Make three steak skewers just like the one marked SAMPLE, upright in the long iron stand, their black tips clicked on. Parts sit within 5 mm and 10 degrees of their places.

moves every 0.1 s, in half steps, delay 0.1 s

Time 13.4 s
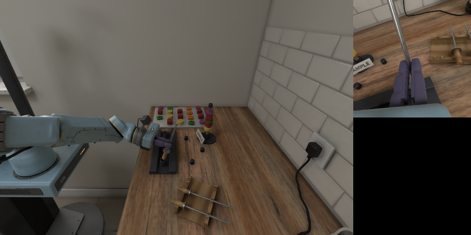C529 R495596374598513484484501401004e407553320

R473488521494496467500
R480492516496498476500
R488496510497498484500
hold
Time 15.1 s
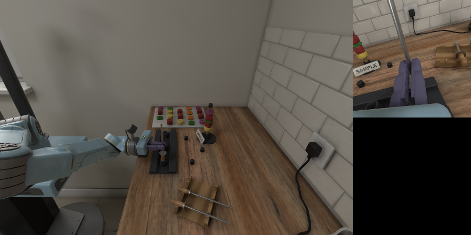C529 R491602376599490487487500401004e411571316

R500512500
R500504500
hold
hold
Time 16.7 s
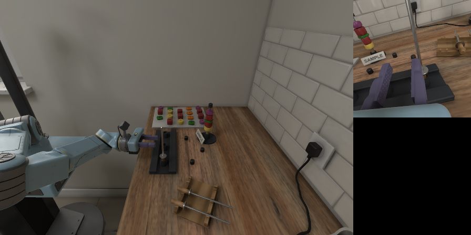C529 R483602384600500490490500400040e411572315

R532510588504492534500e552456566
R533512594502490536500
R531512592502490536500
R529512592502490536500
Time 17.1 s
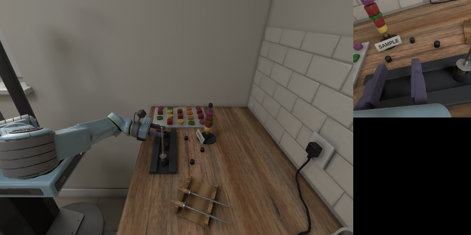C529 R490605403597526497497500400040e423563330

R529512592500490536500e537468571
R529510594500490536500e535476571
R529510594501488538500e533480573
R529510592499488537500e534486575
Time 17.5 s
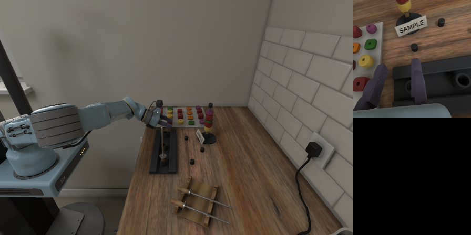C529 R497607424586551504504500400040e431557347

R528510586498490535500e534496575
R525512583498492533500e531504572
R518508566499492527500e523504559
R512504543499494518500e515506540
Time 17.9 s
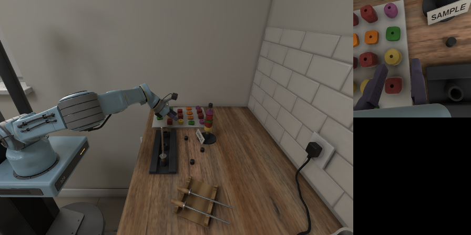C529 R502609441571570508511500401040e438557362

R506502521499498508500
hold
hold
hold
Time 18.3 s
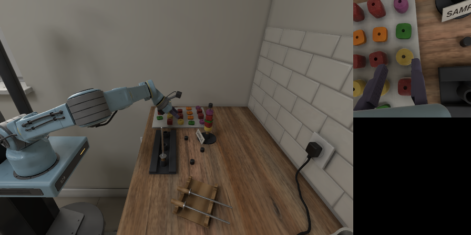C529 R503610444568573508512500401040e439557365

hold
R508504501500500502504
R516510499
R525520502
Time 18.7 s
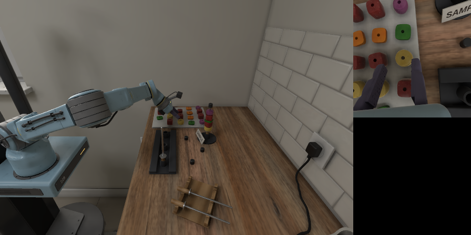C529 R505611444567573508512501401044e439558365

R527528503
R519534505e515534505
R507536503
R501528504
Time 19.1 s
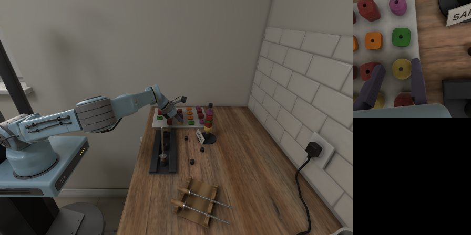C529 R509618445567573508512501401044e442565366

R499520506
hold
hold
R500500500500500500485
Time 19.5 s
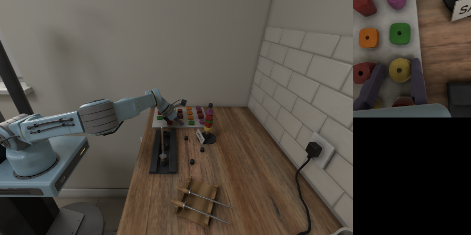C529 R509620446568573508512501401044e443566367

hold
hold
hold
R500500500500500500492
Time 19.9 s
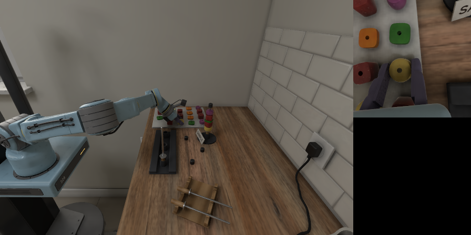C529 R509620446567573508512501401033e443566367

hold
hold
hold
R500488500
R500474500
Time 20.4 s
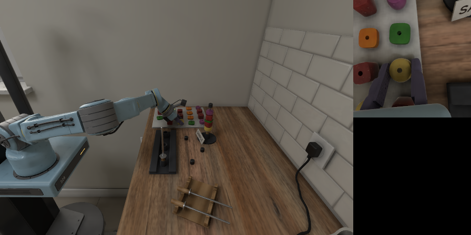C529 R509620446567573508512501401033e443565367

R498456498e491478497
R497448492
R494450477
R487456462
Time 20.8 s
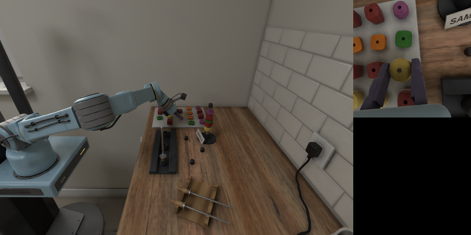C529 R508609443568573508512500401033e440559365

R479458441500502500500e468466449
R474452425500504500500e458464436
R471450418500504500500e451460434
R471450418500504500500e446462435
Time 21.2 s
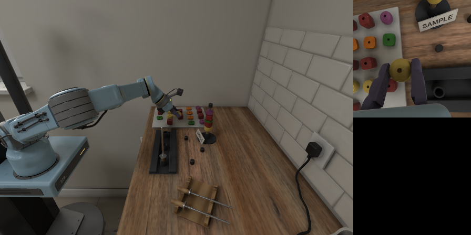C529 R502599428568573507510500400033e431551352

R473448416500504500500e442464435
R471450418500504500500e440468440
R471448418500504500500e436470440
R471450416498504502500e435472445
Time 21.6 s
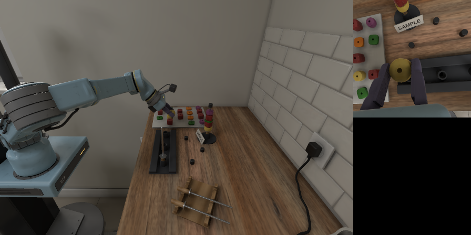C529 R496588410568573505507501400033e417543338

R470454414498504502500e433478443
R470458412500504500500e433486443
R470466410500504500500e433496443
R469474408500504500500e433502445
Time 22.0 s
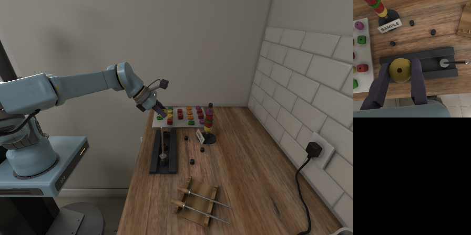C529 R489578391568573503504500400033e402540326

R470484414500504500500e438508448
R474492423500504500500e446510457
R482496446e462510470
R490498467500502500500
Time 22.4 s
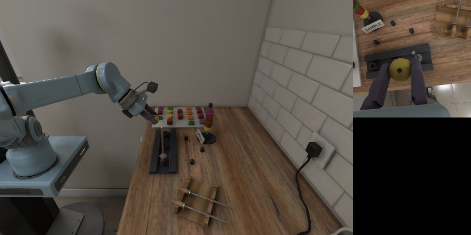C529 R483576375568573502502500400033e390542316

R495502485
hold
hold
hold
R514500499
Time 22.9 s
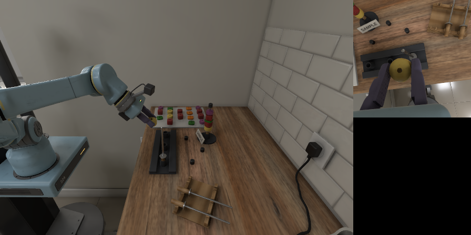C529 R483576373568573501501500400033e388543315

R526502499
R537506501
R536506500e532516506
R524510500e523518502
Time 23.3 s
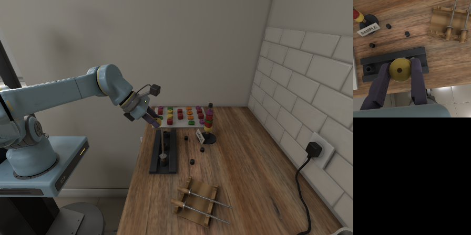C529 R489577373568573501501500400033e394545317

R510518498e512514498
R502526502e507514495
R500538500e507518493
R500556500e510528488
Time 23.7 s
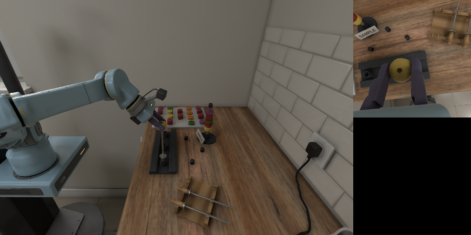C529 R491582373568573501501500400033e396548316

R500572500e514538485
R500582500e518546485
R498582500e518550485
R500574500e516548487
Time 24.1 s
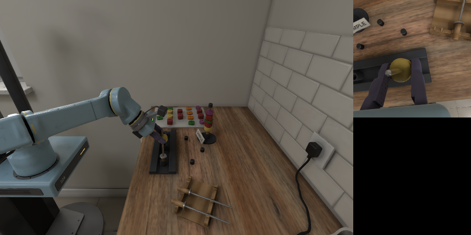C529 R491598373568573501501500400033e399558313

R500564500e515542491
R500544500e511532494
R498526500
R498512500
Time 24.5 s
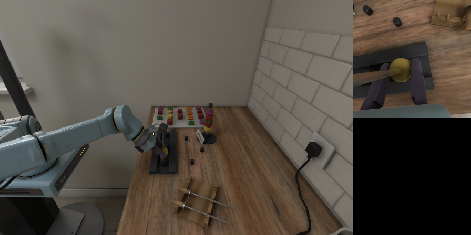C529 R491609373568573501501500400033e402565311

R500504500
hold
hold
R500502500500500500511
